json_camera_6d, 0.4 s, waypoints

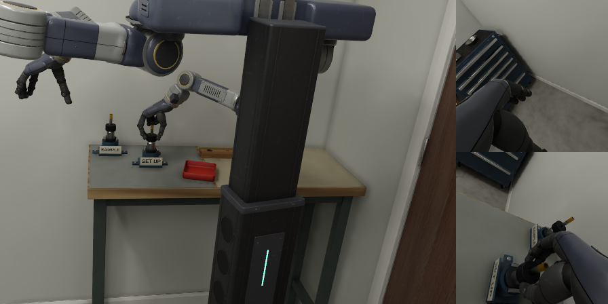R -263 -55 1691, -11 92 36, -99 -14 7, 28, tips 15 26 124, 24 69 125, 6 68 125, -9 40 59, -21 39 54. L -476 -148 1290, -8 87 49, 96 19 -19, 96, tips 15 12 123, 21 -106 124, 4 -106 125, -13 -107 122, -28 -104 102. Base. Camera 704, 11 -92 -37
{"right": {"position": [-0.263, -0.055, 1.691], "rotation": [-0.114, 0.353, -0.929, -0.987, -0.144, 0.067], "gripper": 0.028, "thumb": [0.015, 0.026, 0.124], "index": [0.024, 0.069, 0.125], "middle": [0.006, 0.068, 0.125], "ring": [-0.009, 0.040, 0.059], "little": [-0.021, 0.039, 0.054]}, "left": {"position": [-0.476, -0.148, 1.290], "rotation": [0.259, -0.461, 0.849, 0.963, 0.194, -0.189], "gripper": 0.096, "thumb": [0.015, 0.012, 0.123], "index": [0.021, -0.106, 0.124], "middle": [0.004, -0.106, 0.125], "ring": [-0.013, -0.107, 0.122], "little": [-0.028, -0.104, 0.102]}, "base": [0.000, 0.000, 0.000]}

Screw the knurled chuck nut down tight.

{"right": {"position": [-0.264, -0.055, 1.691], "rotation": [-0.799, 0.135, -0.586, -0.591, -0.356, 0.724], "gripper": 0.013, "thumb": [0.019, 0.057, 0.112], "index": [0.022, 0.055, 0.121], "middle": [0.006, 0.052, 0.118], "ring": [-0.010, 0.041, 0.057], "little": [-0.021, 0.040, 0.052]}, "left": {"position": [-0.476, -0.148, 1.290], "rotation": [0.259, -0.459, 0.850, 0.963, 0.195, -0.188], "gripper": 0.096, "thumb": [0.015, 0.012, 0.123], "index": [0.021, -0.106, 0.124], "middle": [0.004, -0.106, 0.125], "ring": [-0.013, -0.107, 0.122], "little": [-0.028, -0.104, 0.102]}, "base": [0.000, 0.000, 0.000]}
